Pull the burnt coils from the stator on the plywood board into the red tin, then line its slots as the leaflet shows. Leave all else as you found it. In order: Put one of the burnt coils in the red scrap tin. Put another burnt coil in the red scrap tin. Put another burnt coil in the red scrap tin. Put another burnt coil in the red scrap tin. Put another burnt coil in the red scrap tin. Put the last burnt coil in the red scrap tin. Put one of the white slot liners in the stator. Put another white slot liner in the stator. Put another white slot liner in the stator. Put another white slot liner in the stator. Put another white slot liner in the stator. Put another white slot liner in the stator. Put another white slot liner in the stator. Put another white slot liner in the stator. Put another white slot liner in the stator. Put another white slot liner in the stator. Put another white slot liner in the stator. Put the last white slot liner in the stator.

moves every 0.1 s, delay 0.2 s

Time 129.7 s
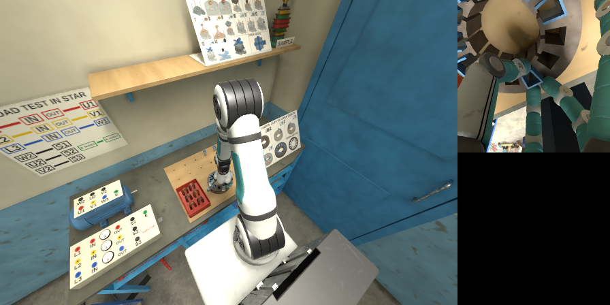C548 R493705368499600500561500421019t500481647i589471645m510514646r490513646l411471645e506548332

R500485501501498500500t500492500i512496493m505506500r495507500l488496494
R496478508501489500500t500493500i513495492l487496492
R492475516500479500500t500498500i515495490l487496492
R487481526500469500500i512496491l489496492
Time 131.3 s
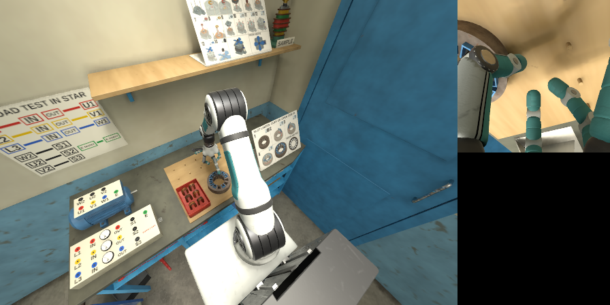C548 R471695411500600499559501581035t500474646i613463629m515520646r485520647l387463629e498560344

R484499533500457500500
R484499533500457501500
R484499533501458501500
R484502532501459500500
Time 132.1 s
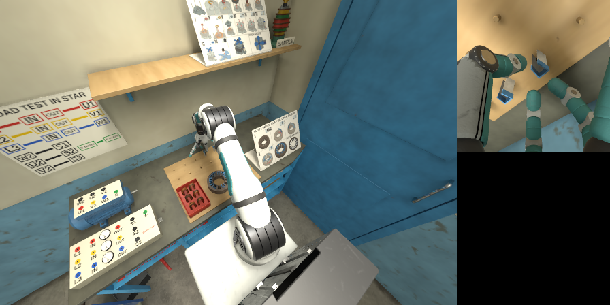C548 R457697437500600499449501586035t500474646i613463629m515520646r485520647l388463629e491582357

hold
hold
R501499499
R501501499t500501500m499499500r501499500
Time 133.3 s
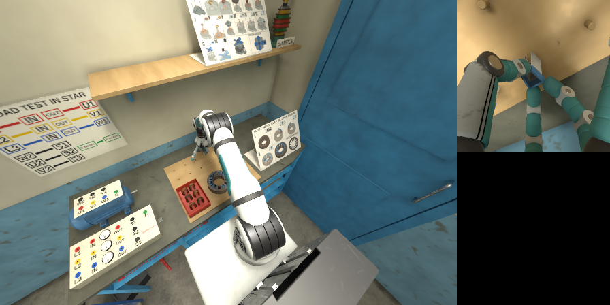C548 R457706439500600500444500583020t500481647i613463629m511515647r490514647l388463629e490588359

Rt500504498m498497498r502497498
Rt500508496i497501503m497495496r504494496l504502504
R501498499t500512493i493502506m496493494r505492494l506502505
R501491499t500511494i493503506m496493495l506502505
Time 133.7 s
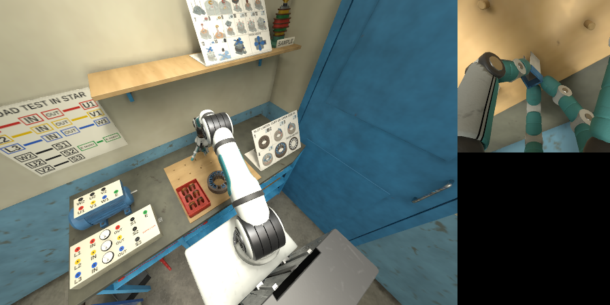C548 R456706439500600500444500583018t500481647i613463629m509513647r491513647l388463629e490588359

R501481499500499500500i493503506m496492496r504492496l506502505
R502468495500495500500t500507497i494502505m498495498r502495498l506502505
R505461488500489501500i494502505r501495498l506502505
R510468477500476502500i494502504m498494497r502494497l506502504
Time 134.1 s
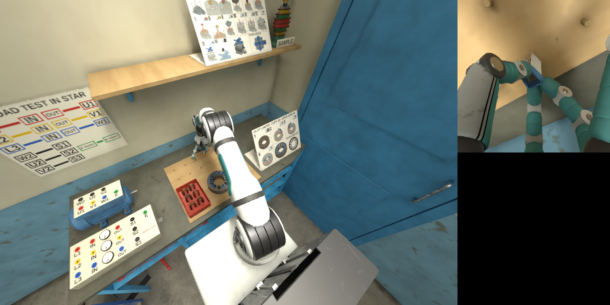C548 R457698438500600500442500581016t500483646i604466637m509513646r492512646l395466636e491583357

R514482466499464503500t500508496i497501502
R516493461498459504500t500509496m498493497r502493497
R516498460498458504500t500510494i497501502m497493496r503492496l504501502
R516500461497458503500t500511494m497492496l505502503
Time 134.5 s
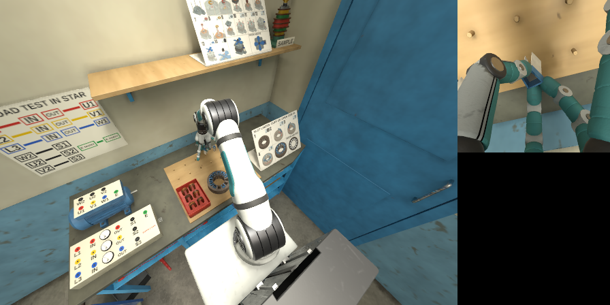C548 R461689425496600498412497547016t500483646i599468640m509513646r492512646l401468640e496568350

R516499461497458503500l506502503
R516499461496458503500r502492496l505502503
R516499460496457502500l504501502
R515499460496457501500l504501502
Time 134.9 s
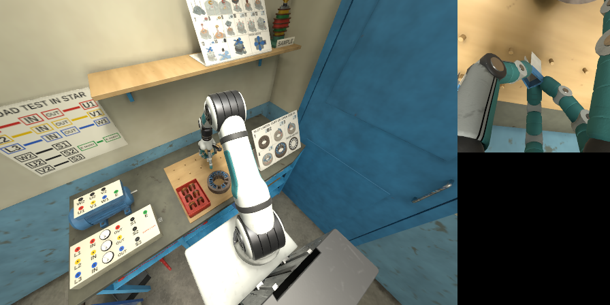C548 R468689409494599491401493486015t500483646i596469642m509513646r492512646l407470643e499559343

R515499460495458500500
R515499460495458499500
R515499461495458499500
R515499461496458499500
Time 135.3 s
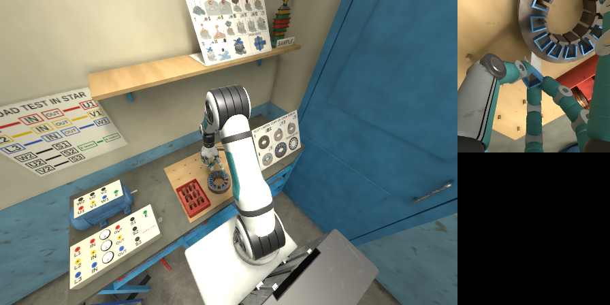C548 R474689391502599483428489431015t500483646i596469642m509513646r492512646l410471645e500553338

R515500460496458498500
R515500460496458497500
R513501462497460497500m498492496r501491496
R510507472498471498500
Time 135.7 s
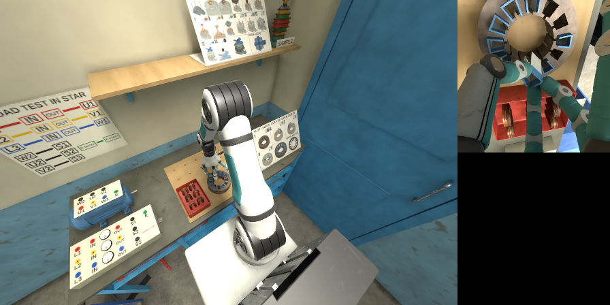C548 R481690375516597483482486403015t500483646i596469642m509513646r492512646l411471645e499548330

R507513484498484499500
R504511493499493499500
hold
hold
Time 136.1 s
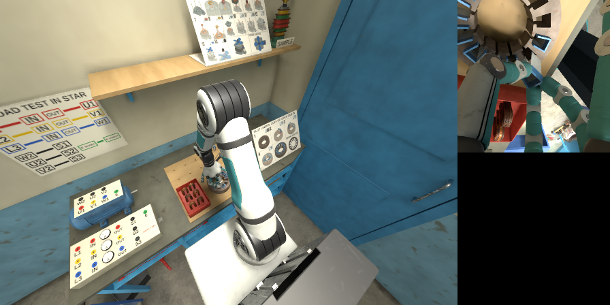C548 R484693367522596486510483402015t500483646i596469642m509513646r492512646l411471645e497547328

hold
hold
R501503500500500501500
R501506501501500502500
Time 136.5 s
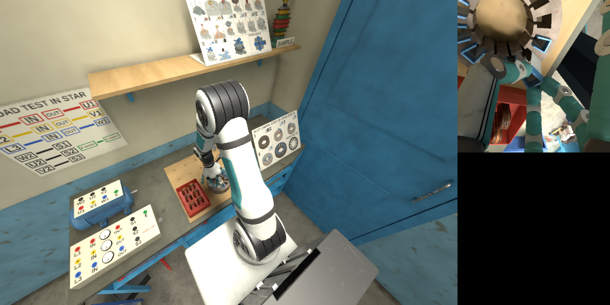C548 R484694367523596486511484402015t500483646i596469642m509513646r492512646l411471645e497547328

R500505502
R498502503500500502500
R500502501502500503500
R504504498504501505500
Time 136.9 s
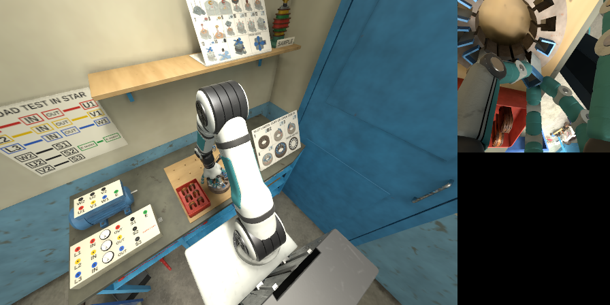C548 R483696367521597487511484402015t500483646i596469642m509513646r492512646l411471645e497548329

R508505495506500510500
R509507494508500513500m499492497r501491496
R508508495508500513500
R506511496506500510500
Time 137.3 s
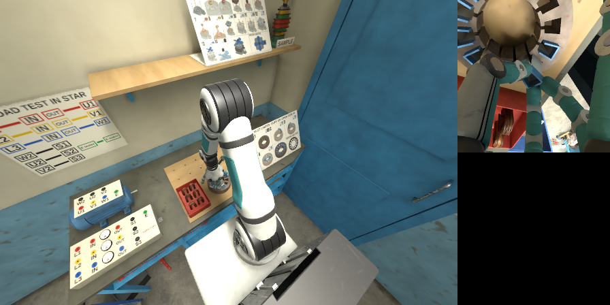C548 R485698366508600495513494401015t500483646i596469642m509513646r492511646l411471645e501546327

R504512498504500505500
R502511499
R501509499
R501506499
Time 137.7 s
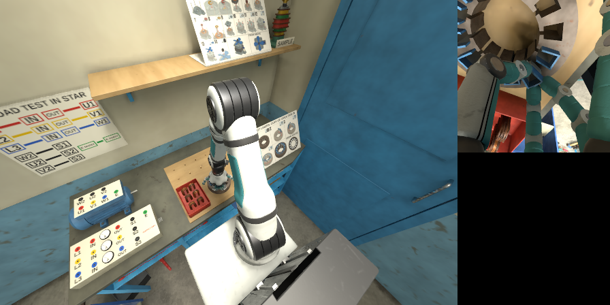C548 R486703366499600501513501401015t500483646i596469642m509513646r492511646l411471645e502546329

hold
R501500500
hold
hold
Rt500506497m500496498r500495498
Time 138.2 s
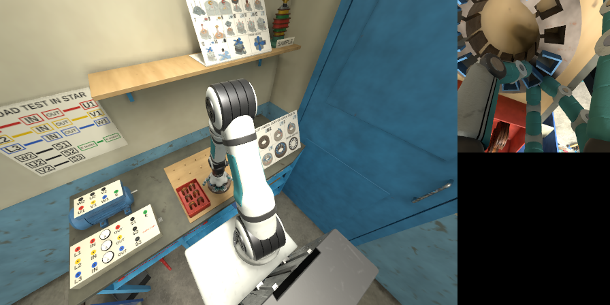C548 R486705366499600501513501401015t500483646i596469642m509512646r492511646l411471645e502548331

Rt500499500m500499500r500499500
R501499499m500501500r500501500
Rm501501500r499501500
Rt500500499m501501500r499501500
R501499500m501501500r498501500
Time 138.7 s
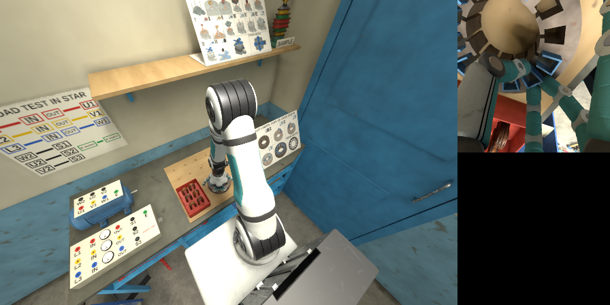C548 R486705366499600501513501401018t500481647i596469642m509513646r492512646l411471645e502547331

R501493500t500495500i501500499m504505500r496505500l498500499
R501485501500502501500t500492500i509497494m506507500r493508500l488496493
R500477509500509501500i510497493m505506500r495507500l483494489
R498474520500519500500t500497500i510497493l482494488
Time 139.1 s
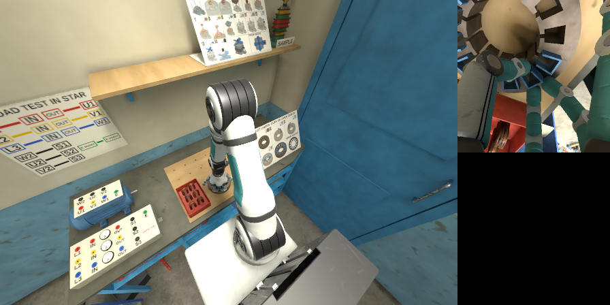C548 R486703366499600501513501401024t500478646i596469642m511516646r489515646l410471645e503546328

R496481533500530500500t500501500i505498496l488496491
R494491541499538500500i504499497l492498493
R494498545499541500500i504498496
R494500546500541500500i504499496l497499497
